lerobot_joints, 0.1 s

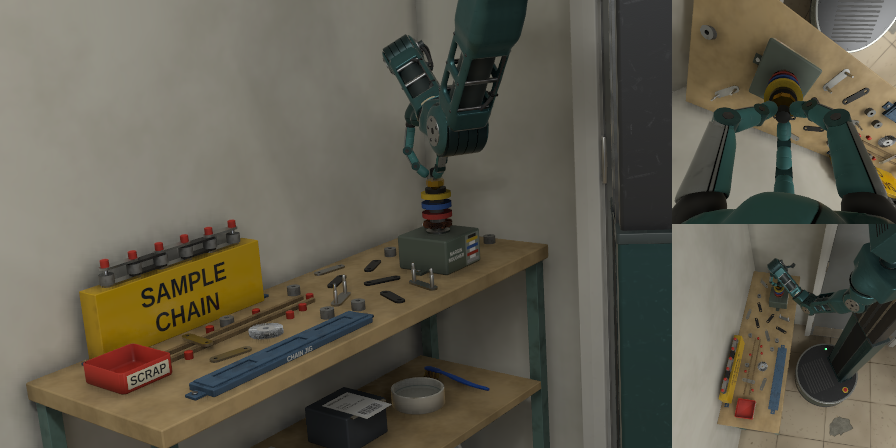R joints 61 30 92 -34 -97 -133, 262 -449 198, 0 0 -100, 49 87 0, 18, tips 0 -18 152, 15 8 153, -15 8 153. Torso joints 811. Base. Camera -13 1513 571, 23 -94 -23, -97 -22 -8
{"j1.pos": 60.7, "j2.pos": 30.4, "j3.pos": 91.8, "j4.pos": -33.6, "j5.pos": -97.1, "j6.pos": -133.2, "grip.pos": 12, "thumb_x.pos": 0.0, "thumb_y.pos": -18.1, "thumb_z.pos": 152.5, "index_x.pos": 14.7, "index_y.pos": 8.5, "index_z.pos": 152.7, "middle_x.pos": -14.6, "middle_y.pos": 8.4, "middle_z.pos": 152.7, "t1.pos": 811.0, "forward.pos": 0.0, "left.pos": 0.0, "turn_left.pos": 0.0}

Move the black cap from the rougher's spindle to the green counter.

{"j1.pos": 60.7, "j2.pos": 30.4, "j3.pos": 91.8, "j4.pos": -33.7, "j5.pos": -97.1, "j6.pos": -133.2, "grip.pos": 7, "thumb_x.pos": 0.0, "thumb_y.pos": -19.1, "thumb_z.pos": 152.5, "index_x.pos": 9.7, "index_y.pos": 5.5, "index_z.pos": 152.7, "middle_x.pos": -9.6, "middle_y.pos": 5.4, "middle_z.pos": 152.7, "t1.pos": 811.0, "forward.pos": 0.2, "left.pos": 0.0, "turn_left.pos": 0.0}
